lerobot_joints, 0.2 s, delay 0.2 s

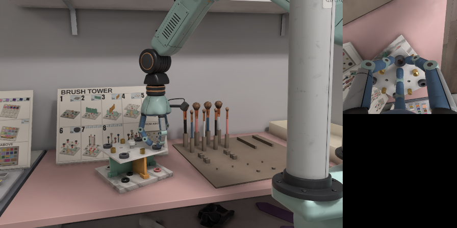R joints -39 42 92 -3 42 -94, 423 348 117, 0 2 -100, -71 70 1, 26, tips 0 -22 147, 19 11 146, -17 10 147. Torso joints 313. Base. Camera -365 461 369, 96 -20 -20, -21 -98 -2
{"j1.pos": -38.5, "j2.pos": 41.6, "j3.pos": 92.2, "j4.pos": -3.2, "j5.pos": 42.2, "j6.pos": -94.4, "grip.pos": 19, "thumb_x.pos": 0.0, "thumb_y.pos": -21.9, "thumb_z.pos": 146.7, "index_x.pos": 18.9, "index_y.pos": 10.9, "index_z.pos": 146.3, "middle_x.pos": -17.2, "middle_y.pos": 9.9, "middle_z.pos": 146.9, "t1.pos": 313.1, "forward.pos": 0.0, "left.pos": 0.0, "turn_left.pos": 0.0}

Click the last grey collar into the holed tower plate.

{"j1.pos": -38.8, "j2.pos": 41.4, "j3.pos": 92.0, "j4.pos": -4.2, "j5.pos": 42.7, "j6.pos": -93.4, "grip.pos": 9, "thumb_x.pos": 0.0, "thumb_y.pos": -14.2, "thumb_z.pos": 146.6, "index_x.pos": 13.2, "index_y.pos": 8.0, "index_z.pos": 146.3, "middle_x.pos": -9.9, "middle_y.pos": 5.8, "middle_z.pos": 146.9, "t1.pos": 313.0, "forward.pos": -0.1, "left.pos": -0.1, "turn_left.pos": 0.0}
